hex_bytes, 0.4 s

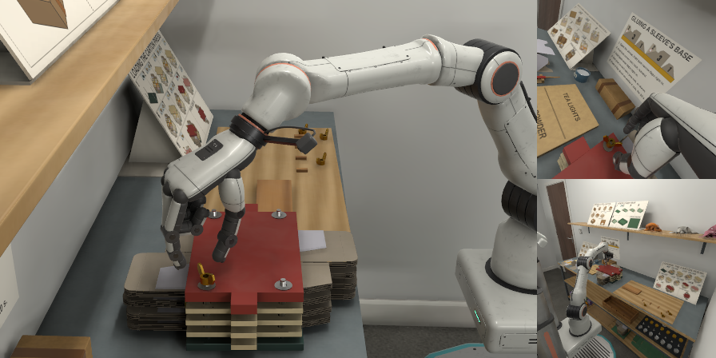R -102 596 999, -7 99 -7, -89 -10 -45, 25, tips 22 34 176, 22 99 178, 9 62 105, -14 57 94, -30 55 84. Base. Camera 759, 0 42 91, 100 -1 0

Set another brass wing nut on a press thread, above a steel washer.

802819742800800800D04800800800800800800800800800800800800800800800800800800
